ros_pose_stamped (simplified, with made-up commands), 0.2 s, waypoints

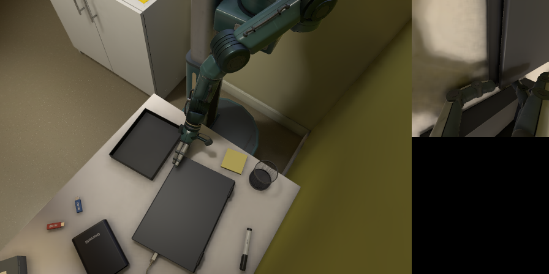R 19 -394 2, 3 -54 -84, 4 -84 54, 44, tips 0 13 106, 10 86 108, -10 56 123. Camera 240 -726 976, -17 41 -90, 87 49 6
pose: {position: {x: 0.0186, y: -0.3936, z: 0.0015}, orientation: {x: 0.959, y: 0.024, z: 0.008, w: 0.283}}
gripper: {position: 0.0435}
thumb: {thumb_x: 0.0000, thumb_y: 0.0131, thumb_z: 0.1061}
index: {index_x: 0.0097, index_y: 0.0863, index_z: 0.1084}
middle: {middle_x: -0.0097, middle_y: 0.0558, middle_z: 0.1233}

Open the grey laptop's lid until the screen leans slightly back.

pose: {position: {x: 0.0192, y: -0.3950, z: 0.0060}, orientation: {x: 0.971, y: 0.025, z: 0.005, w: 0.237}}
gripper: {position: 0.0403}
thumb: {thumb_x: 0.0000, thumb_y: 0.0171, thumb_z: 0.0991}
index: {index_x: 0.0097, index_y: 0.0872, index_z: 0.1076}
middle: {middle_x: -0.0097, middle_y: 0.0560, middle_z: 0.1232}
